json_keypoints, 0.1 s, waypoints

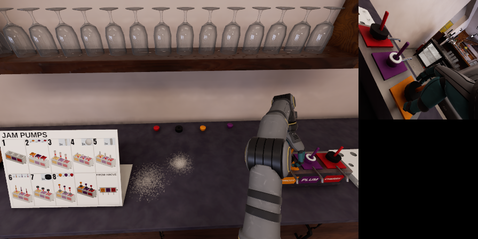R 422 -290 140, 0 0 -100, -96 -29 0, 57, tips 13 5 104, 18 74 105, 4 74 105. Base. Camera 26 155 662, 78 -3 -63, -4 -100 0
{"arm": {"points": [422.0, -289.9, 260.4, 458.7, -278.8, 140.4, 385.4, -301.1, 140.4], "thumb": [12.5, 4.7, 104.2], "index": [17.6, 74.3, 105.1], "middle": [3.7, 73.7, 105.0]}, "base": [0.0, 0.0, 0.000]}

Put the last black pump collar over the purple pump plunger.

{"arm": {"points": [422.7, -288.0, 315.9, 461.2, -276.3, 195.9, 384.9, -299.8, 195.8], "thumb": [13.1, 2.7, 104.2], "index": [17.6, 76.0, 105.1], "middle": [3.7, 75.5, 105.0]}, "base": [0.1, -0.6, 0.000]}
